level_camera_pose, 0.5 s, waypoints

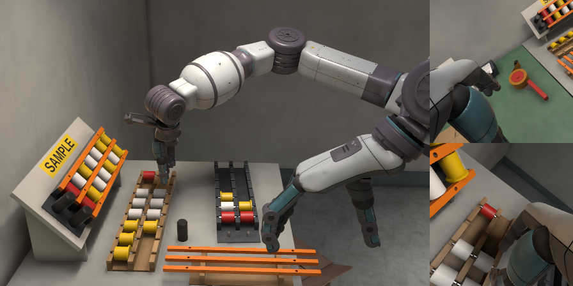R -145 642 1146, 1 96 -26, 1 26 96, 20, tips 22 30 153, 23 86 154, 8 54 93. L 157 392 524, 0 100 0, 100 0 -4, 119, tips 22 14 152, 30 -130 154, 6 -130 154. Base. Camera 726, 0 42 91, 100 0 0
R464660536501596474501526596020t500500500i500500500m500500500 L539598381500600500600500496119t500500500i500500500m500500500 B500500500

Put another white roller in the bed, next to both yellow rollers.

R460662537500597476501524597020i499499501
